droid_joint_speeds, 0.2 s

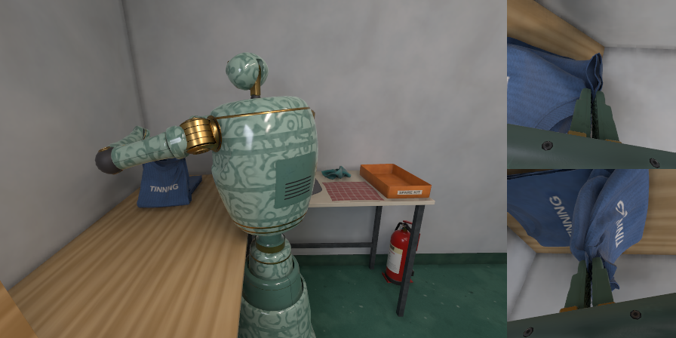R joints 101 -3 -97 81 85 -74 57, 536 150 1050, 51 31 -80, -76 59 -26, 5. L joints 72 55 -62 96 -143 59 89, 655 299 1062, 78 -18 -61, 51 -40 77, 5. Torso joints 345. Base. Camera -679 538 1357, 78 -54 -31, -58 -81 -4

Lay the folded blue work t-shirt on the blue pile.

[0.03, 0.01, -0.18, -0.10, -0.07, 0.14, -0.10, 1.00, 0.02, -0.28, -0.05, -0.29, -0.11, -0.03, -0.01, 1.00, 0.001, 0.000, 0.000, 0.00]
